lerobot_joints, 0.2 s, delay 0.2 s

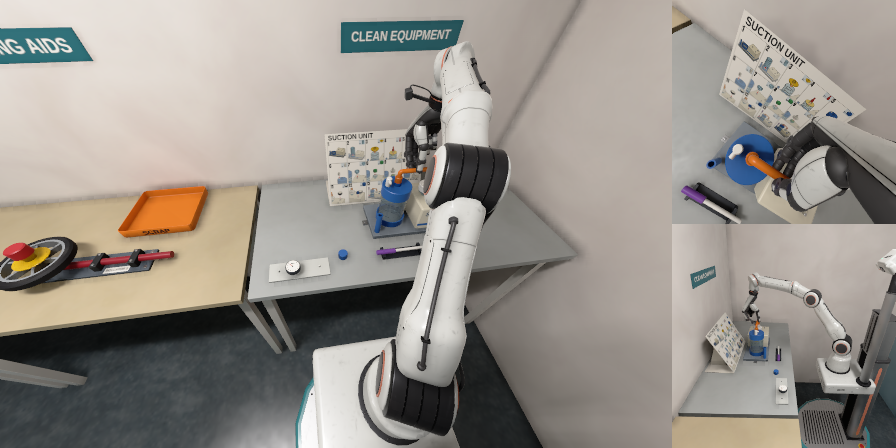R joints 23 35 52 -30 104 -55, 641 -225 254, -49 0 -87, 87 0 -49, 9, tips 21 51 176, 34 81 178, 8 81 177, -14 61 80, -31 59 72. Torso joints 466. Base. Camera 19 145 691, 67 -9 -74, -14 -99 0
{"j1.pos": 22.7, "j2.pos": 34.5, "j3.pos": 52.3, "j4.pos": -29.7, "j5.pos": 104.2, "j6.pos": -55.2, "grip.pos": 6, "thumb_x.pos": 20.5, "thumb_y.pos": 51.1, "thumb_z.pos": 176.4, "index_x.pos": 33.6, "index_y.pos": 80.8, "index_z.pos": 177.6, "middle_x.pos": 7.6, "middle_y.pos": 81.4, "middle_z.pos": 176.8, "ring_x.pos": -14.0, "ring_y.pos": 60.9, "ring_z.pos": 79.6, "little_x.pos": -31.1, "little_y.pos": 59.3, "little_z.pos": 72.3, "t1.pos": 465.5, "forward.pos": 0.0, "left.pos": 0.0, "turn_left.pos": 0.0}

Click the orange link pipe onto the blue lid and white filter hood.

{"j1.pos": 22.7, "j2.pos": 34.1, "j3.pos": 54.8, "j4.pos": -28.6, "j5.pos": 101.7, "j6.pos": -54.1, "grip.pos": 0, "thumb_x.pos": 27.5, "thumb_y.pos": 99.7, "thumb_z.pos": 151.8, "index_x.pos": 29.2, "index_y.pos": 58.4, "index_z.pos": 168.0, "middle_x.pos": 7.1, "middle_y.pos": 60.4, "middle_z.pos": 166.1, "ring_x.pos": -14.4, "ring_y.pos": 60.7, "ring_z.pos": 79.1, "little_x.pos": -30.5, "little_y.pos": 59.3, "little_z.pos": 72.3, "t1.pos": 464.5, "forward.pos": -0.1, "left.pos": 0.0, "turn_left.pos": 0.0}
